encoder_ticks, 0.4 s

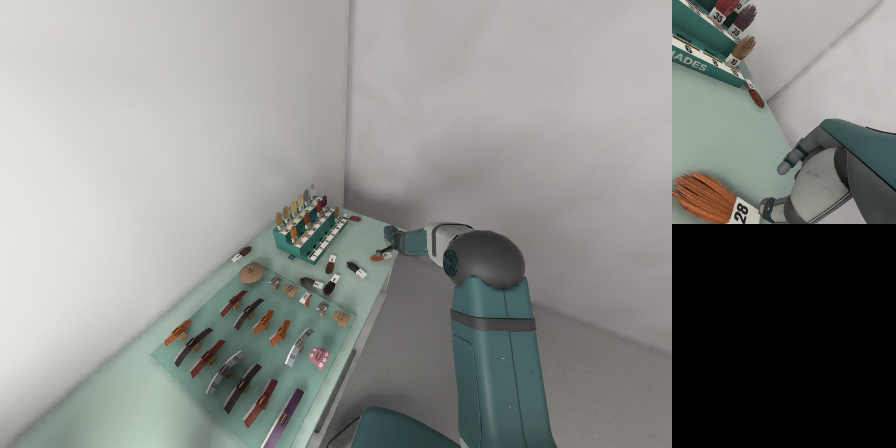R joints -27 45 93 -10 -7, 671 321 48, 26 5 -97, 82 52 24, 19, tips 15 23 124, 16 70 125, 6 44 74. Torso joints 478. Base. Head 28 42. Camera 14 212 727, 66 35 -67, 47 -88 0
1743,2563,3110,1934,1970,19,15,23,124,16,70,125,6,44,74,478,0,0,2048,2368,2525

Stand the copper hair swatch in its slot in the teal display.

1726,2555,3069,2114,1856,19,15,23,125,16,71,125,6,44,74,478,0,0,2048,2368,2525
